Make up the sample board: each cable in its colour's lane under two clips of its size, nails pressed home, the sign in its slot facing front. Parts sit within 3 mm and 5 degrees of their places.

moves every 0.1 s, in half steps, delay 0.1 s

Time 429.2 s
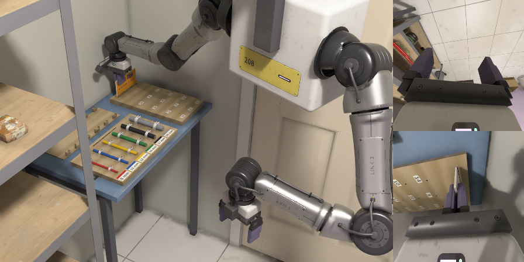C535 R423754706500600500412500548003e483692654 L531743492500600500566500425094e604705455

R489496407
R487500391
R485500388
R484502386
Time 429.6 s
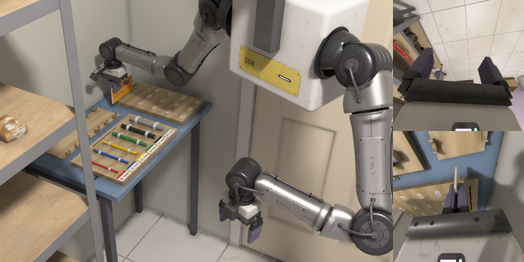C535 R421753686500600500412500548003e489703644 L531743492500600500566500425094e604705455

R484502386
R484502386e511532445
R484500386
R485500388
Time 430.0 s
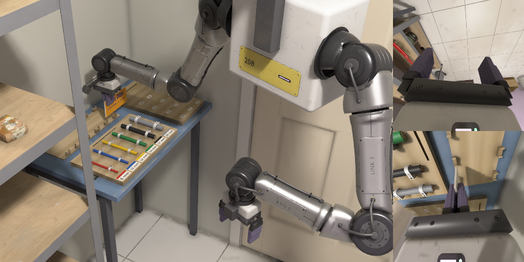C535 R418753662500600500412500548003e492711631 L531744492500600500566500425094e604706455

R485500388
R485502388
R485502391
R486504401
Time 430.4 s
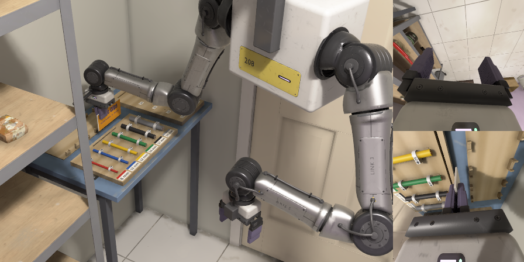C535 R414753638500600500412500548003e493715618 L531743492500600500566500425094e604706455

R488508421
R493514453
R497518479
R500514496
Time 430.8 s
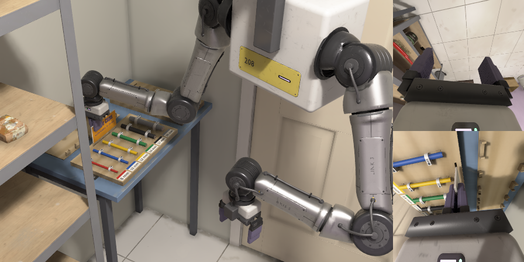C535 R412755624500600500412500548003e492717608 L531743492500600500566500425094e604706455

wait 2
R500500500
hold
R500502500
R499504498
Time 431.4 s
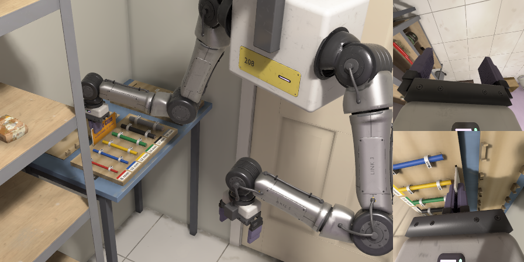C535 R412756624500600500412500548003e492717608 L531743492500600500566500425094e604706455

R499508498
R500512500
R501516502
R501516502
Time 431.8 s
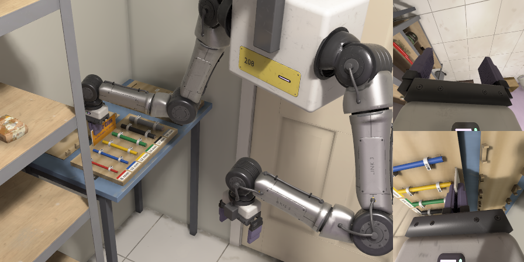C535 R412758623500600500412500548003e492717607 L531743492500600500566500425094e604706455

R501510502
hold
hold
R501502502500500500521
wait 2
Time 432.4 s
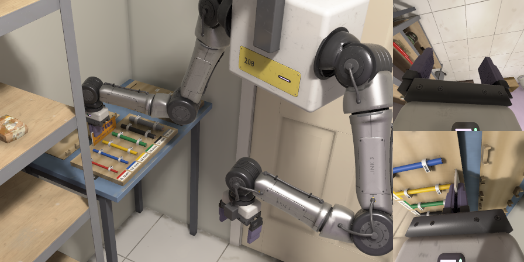C535 R412760623500600500412500548003e492717607 L531743492500600500566500425094e604706455

hold
hold
hold
hold
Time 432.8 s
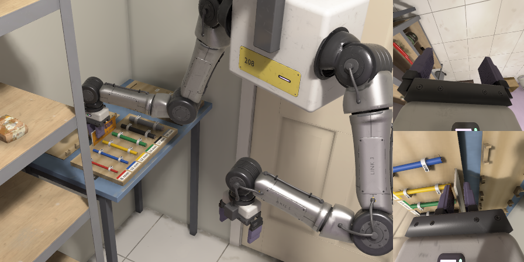C535 R412760624500600500412500548024e492718607 L531743492500600500566500425094e604706455

hold
R500498500500500500526
R500488500e502498508
R500472500
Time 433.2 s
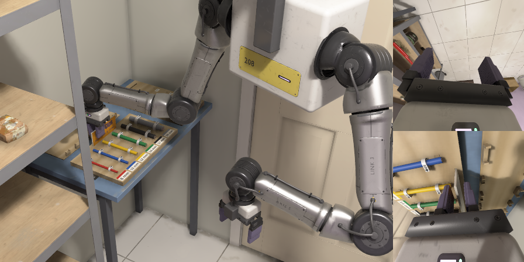C535 R412760623500600500412500548024e492718607 L531743492500600500566500425094e604706455

R503448498501500502500
R510428494500500504500
R531424482502500511500
R553432471505500516500
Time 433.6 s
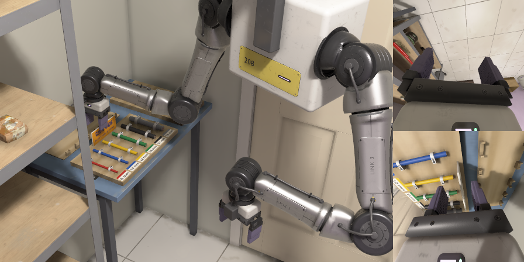C535 R414748622497600500412498548050e493717608 L531743492500600500566500425094e604706455

R568454462505500520500
R567474460503500521500e591516477
R552490470503500517500
R531496482502500511500
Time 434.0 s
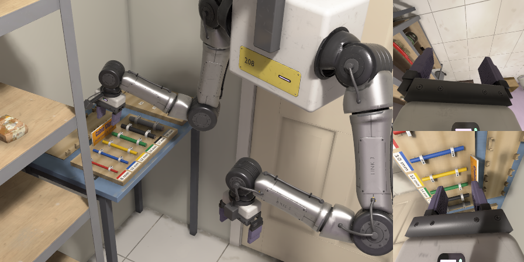C535 R427739615483598503414483548050e509721603 L532743492500600500566500425094e604706455

R514498492501500506500
R503500498501500502500
hold
hold
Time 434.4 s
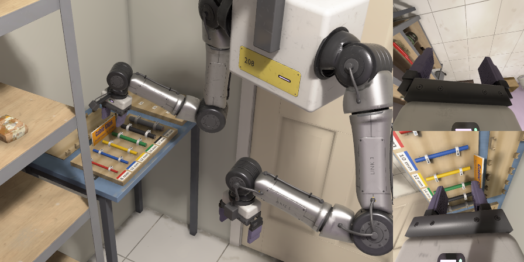C535 R430739613479598504414480548050e516722601 L531743492500600500566500425094e604706455

hold
hold
hold
hold
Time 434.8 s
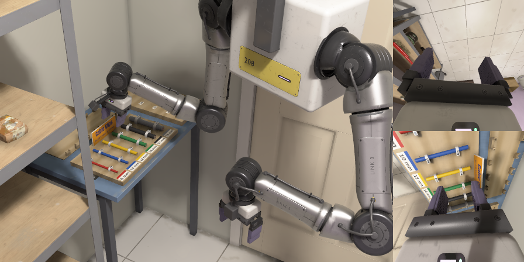C535 R430739613480598504414480548050e515722601 L531743492500600500566500425094e604706455

hold
hold
hold
hold
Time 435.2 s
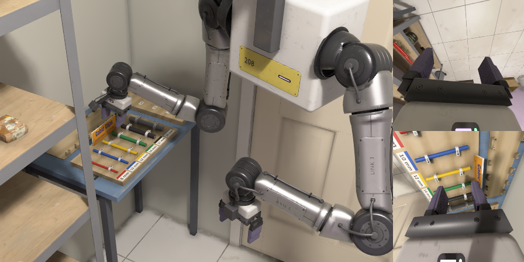C535 R430739613480598504414480548050e515722601 L531743492500600500566500425094e604706455

done
